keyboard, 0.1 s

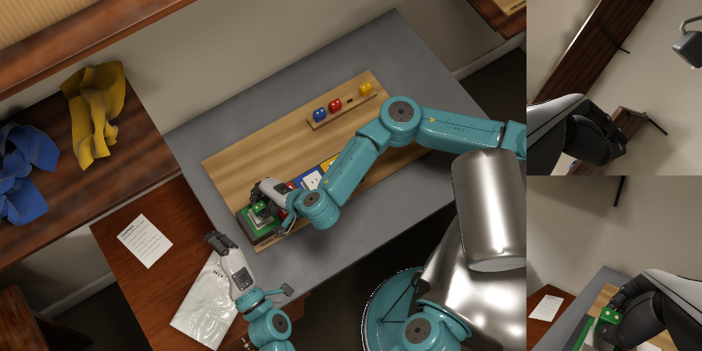R -74 1443 511, -39 91 -11, -47 -10 88, 17, tips 15 31 125, 21 62 125, 4 63 126. L -164 1278 383, -60 37 71, 14 92 -37, 0, tips 14 -41 123, 22 -50 125, 4 -50 125. Base. Camera 2421, -4 92 38, 100 4 0

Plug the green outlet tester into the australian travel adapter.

R> x15
